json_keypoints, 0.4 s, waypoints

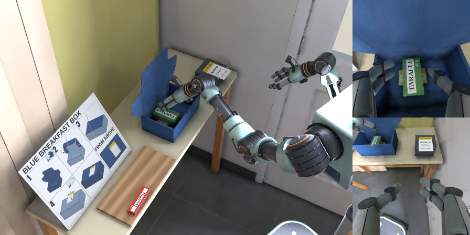R 489 -171 997, 65 28 -71, 39 -92 0, 35, tips 0 -27 146, 12 25 147, -12 25 147. L 746 194 920, 63 24 -74, 24 -97 -11, 67, tips 0 43 145, 12 -42 146, -12 -42 147. Base. Camera -260 1021 2248, 51 -44 -74, -65 -76 1
{"right": {"points": [411.1, -204.2, 1081.6, 478.4, -145.2, 997.0, 500.1, -196.0, 996.8], "thumb": [0.0, -27.0, 145.5], "index": [11.5, 25.4, 146.8], "middle": [-11.5, 25.4, 146.8]}, "left": {"points": [671.2, 165.3, 1009.3, 756.8, 151.8, 915.6, 735.9, 235.8, 924.8], "thumb": [0.0, 42.6, 145.4], "index": [11.5, -41.5, 146.4], "middle": [-11.5, -41.5, 146.9]}, "base": [0.0, 0.0, 0.000]}

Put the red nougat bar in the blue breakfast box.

{"right": {"points": [411.4, -204.3, 1081.6, 478.5, -145.0, 996.9, 500.4, -196.5, 996.7], "thumb": [0.0, -26.9, 145.6], "index": [11.5, 25.8, 146.9], "middle": [-11.5, 25.7, 146.9]}, "left": {"points": [657.3, 188.2, 1011.1, 740.2, 172.6, 916.9, 727.3, 250.3, 926.1], "thumb": [0.0, 38.1, 145.4], "index": [11.5, -37.0, 146.4], "middle": [-11.5, -37.0, 146.9]}, "base": [0.1, -0.1, 0.000]}
